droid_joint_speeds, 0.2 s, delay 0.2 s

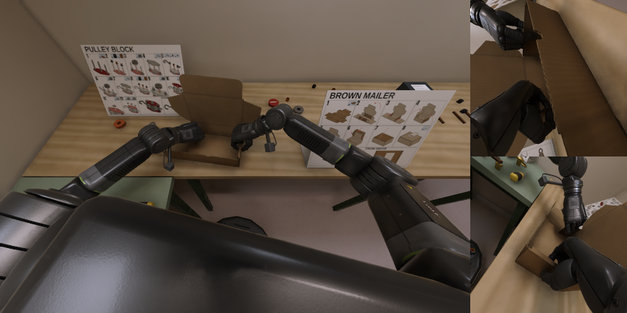R joints 57 17 -73 86 80 -59 -38, 406 82 51, 2 6 -100, -10 99 6, 3, tips 16 33 124, 16 57 123, 6 45 59, -10 43 57, -21 41 52. L joints -3 52 -15 118 38 -42 -45, 433 292 41, 60 30 -74, -42 91 2, 0, tips 18 -37 106, 19 -50 108, 6 -45 63, -10 -43 56, -21 -42 51. Torso joints 369. Base. Head 14 59. Camera 52 18 595, 49 12 -86, 24 -97 0

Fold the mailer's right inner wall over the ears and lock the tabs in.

[0.00, 0.01, 0.00, 0.00, 0.01, 0.00, -0.01, 1.00, 0.000, 0.000, 0.000, 0.000, 0.000, 0.000, 0.000, 0.000, 0.000, 0.000, 0.000, 0.000, 0.000, 0.000, 0.000, 0.00, 0.00, -0.01, -0.01, 0.00, 0.00, 0.00, 1.00, 0.000, 0.000, 0.000, 0.000, 0.000, 0.000, 0.000, 0.000, 0.000, 0.000, 0.000, 0.000, 0.000, 0.000, 0.000, 0.001, 0.000, 0.000, 0.00, 0.00, 0.00]
